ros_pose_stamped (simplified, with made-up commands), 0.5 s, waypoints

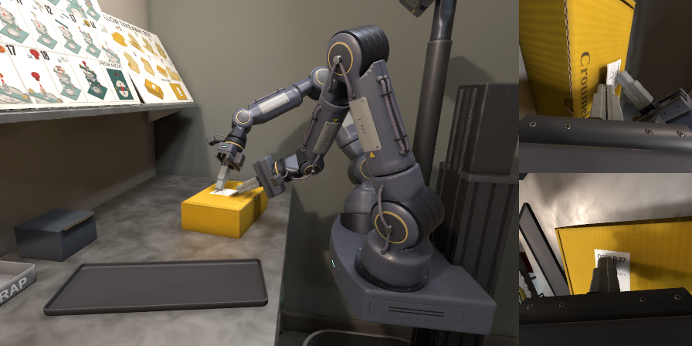R 520 -43 98, 20 52 -83, -16 -82 -55, 0. L 451 -31 98, 86 -16 -48, 47 -9 88, 0. Base. Camera 290 839 365, 12 -96 -24, -99 -13 3
right_pose: {position: {x: 0.5204, y: -0.0427, z: 0.0982}, orientation: {x: -0.950, y: 0.105, z: -0.075, w: 0.284}}
right_gripper: {position: 0.0000}
left_pose: {position: {x: 0.4508, y: -0.0306, z: 0.0976}, orientation: {x: 0.663, y: 0.547, z: 0.327, w: 0.392}}
left_gripper: {position: 0.0004}
base: {forward: 0.0000, left: 0.0000, turn_left: 0.000}

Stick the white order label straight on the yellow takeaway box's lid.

right_pose: {position: {x: 0.5203, y: -0.0429, z: 0.0945}, orientation: {x: -0.950, y: 0.106, z: -0.075, w: 0.283}}
left_pose: {position: {x: 0.4506, y: -0.0307, z: 0.0977}, orientation: {x: 0.663, y: 0.548, z: 0.325, w: 0.392}}
left_gripper: {position: 0.0105}
base: {forward: 0.0001, left: -0.0001, turn_left: 0.000}
